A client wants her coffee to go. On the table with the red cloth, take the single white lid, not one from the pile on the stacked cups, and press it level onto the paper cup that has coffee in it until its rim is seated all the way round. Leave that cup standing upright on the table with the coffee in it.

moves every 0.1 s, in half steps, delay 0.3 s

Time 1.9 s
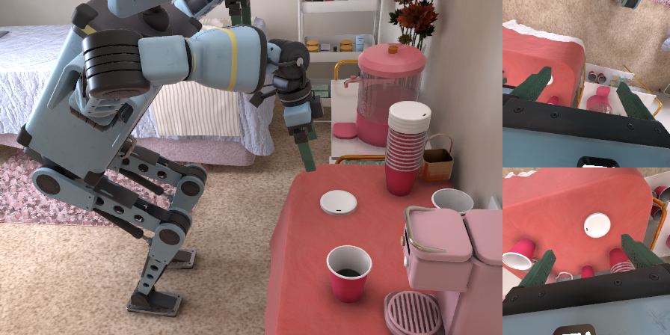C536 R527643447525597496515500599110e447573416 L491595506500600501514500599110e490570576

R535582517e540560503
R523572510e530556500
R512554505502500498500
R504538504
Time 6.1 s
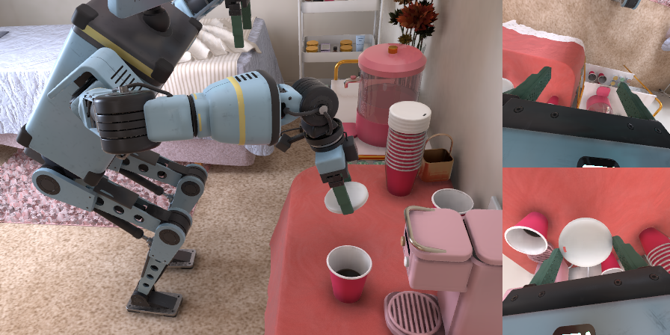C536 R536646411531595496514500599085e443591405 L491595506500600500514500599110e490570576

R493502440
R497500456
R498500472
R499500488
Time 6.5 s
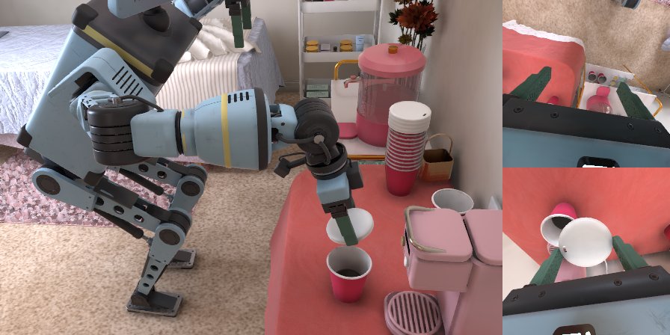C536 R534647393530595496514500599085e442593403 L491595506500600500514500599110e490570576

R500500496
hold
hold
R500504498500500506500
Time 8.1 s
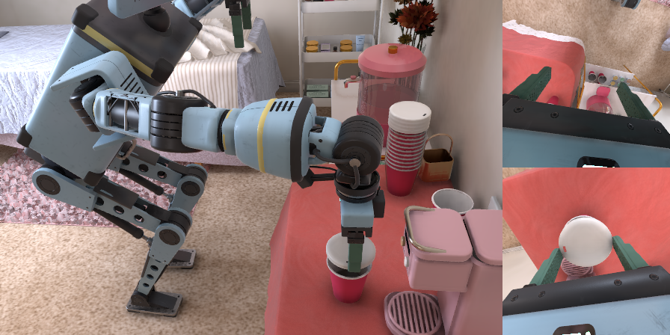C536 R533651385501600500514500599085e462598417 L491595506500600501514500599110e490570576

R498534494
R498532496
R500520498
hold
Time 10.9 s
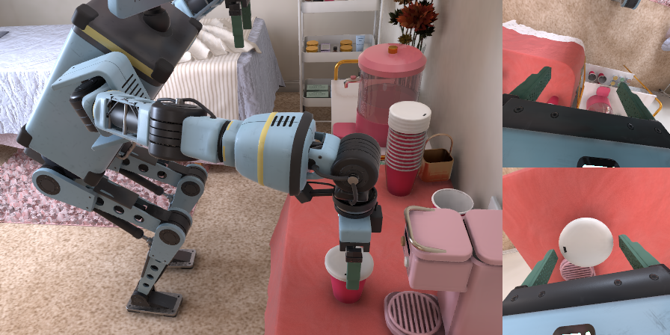C536 R533658384501600499515500599110e462601415 L491595506500600501514500599110e490570576

R494458500
R484436503
R476424504
R468426504
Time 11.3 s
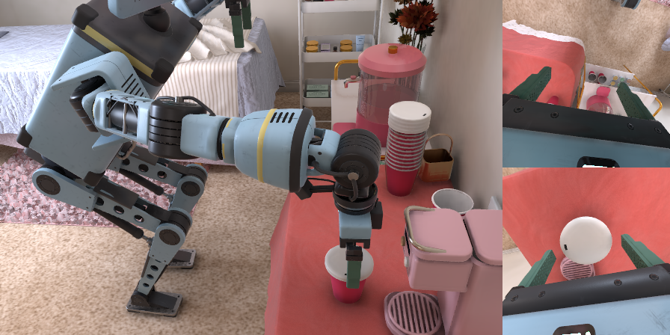C536 R532654385501600500515500599110e461599415 L491595506500600501514500599110e490570576

R466436505
R470448502
R476462502
R486480501
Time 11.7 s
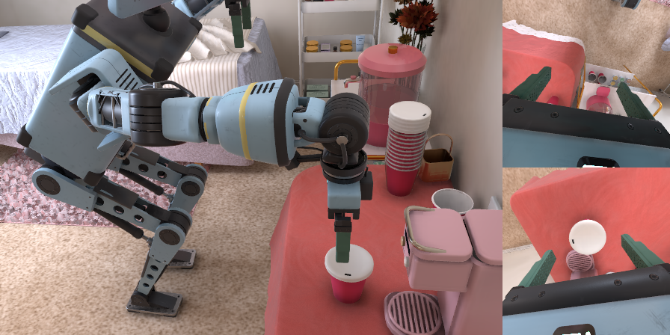C536 R526638386501600500515500599110e454590412 L491595506500600500514500599110e490570576

hold
hold
hold
hold
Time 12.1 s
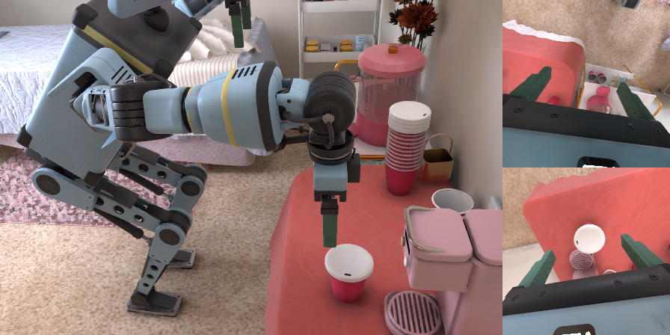C536 R523633386501600500515500599110e450588410 L491595506500600500514500599110e490570576

hold
hold
hold
hold
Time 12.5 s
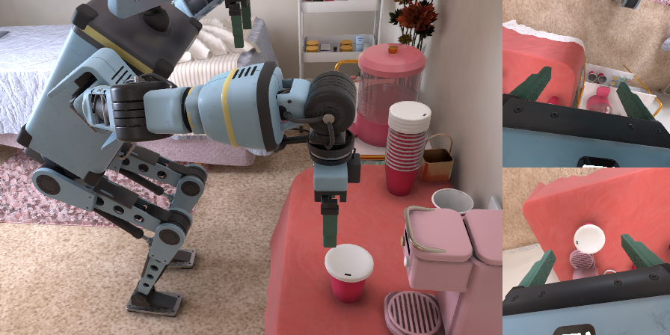C536 R523633386501600500515500599110e450588411 L491595506500600500514500599110e490570576

hold
hold
hold
hold
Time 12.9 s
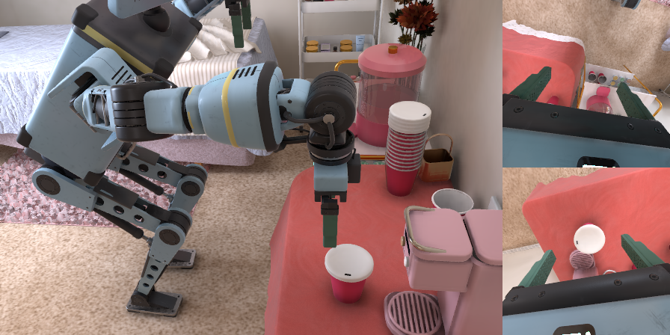C536 R523633386501600500515500599110e450588411 L491595506500600501514500599110e490570576

done
